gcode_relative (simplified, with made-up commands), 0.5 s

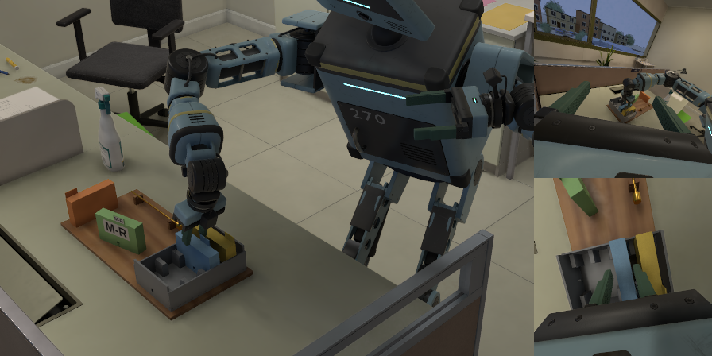R 557 -261 118, -10 -34 -93, -96 26 1, 36. L 427 209 484, 53 -84 -7, -84 -54 8, 110. Base. Camera 1651 731 1164, -69 -49 -52, -56 83 -4

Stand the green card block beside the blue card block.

T1 G91 G1 X3.0 Y-73.5 Z43.2 A0.1 B-0.2 C4.9 S38.9
